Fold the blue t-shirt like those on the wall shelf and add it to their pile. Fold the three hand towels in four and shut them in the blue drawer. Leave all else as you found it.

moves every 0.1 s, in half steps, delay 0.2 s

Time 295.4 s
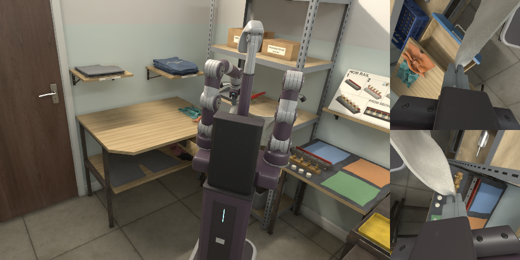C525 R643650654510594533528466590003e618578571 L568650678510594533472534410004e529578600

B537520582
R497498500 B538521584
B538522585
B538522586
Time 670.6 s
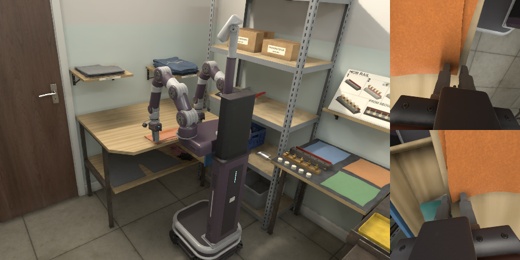C525 R524728740509599489439514578026e535606729 L449729680509599488562485423026e460606670

R503482495 L503482495502500501500
R503472495502500501500 L503472495503500502500
R505462496503502502500 L503464495503500502500
R507460500503504502503 L502460497503496502503
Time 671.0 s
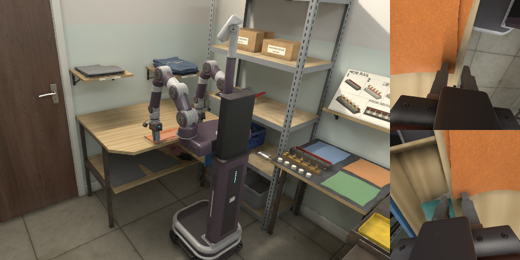C525 R524726739509599489439514578026e537603727 L449727680508599489562486423026e462603668

R512464511503512502500 L500466500502488504500
R518472520504520501500 L498476503500480503500
R522478528503528500500 L494484508500472503500
R524482532503534500505 L493488510500466503504
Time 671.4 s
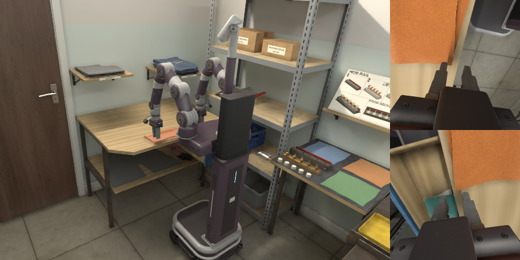C525 R526718741506599492443510582029e542597724 L449720679506599492566489426029e466598664

R526482536504536498500 L493492510500464503500
R527482534504536498500 L494492508499464504500
R527484534504536498500 L493492507499464504500
R527484534504536498504 L491490509500464503504
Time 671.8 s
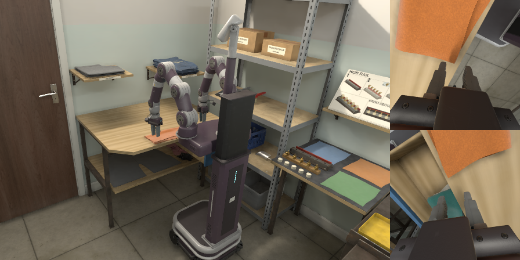C525 R531714748505600493465509593034e548595726 L447718682506600493583491444033e466597663

R526484536504536498500 L491490509502464504500
R524482535506536499500 L494492508501464506500
R526484533504536498500 L494492508499464504500
R526484533504536498503 L493494510500464503504
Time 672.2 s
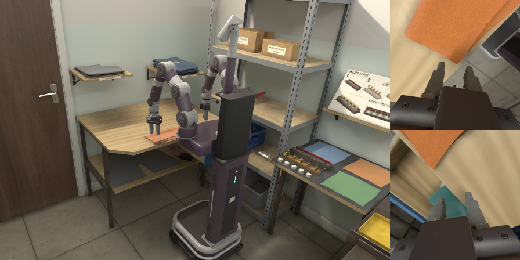C525 R537711756504600494491506599038e552594727 L446716684505600495595494468037e466597663

R524488535504536498500 L493496510500464503500
R524492532504536498500 L491500509499464502500
R522494531501536498500 L493502510499464502500
R522494531501536498504 L493504510499464502504
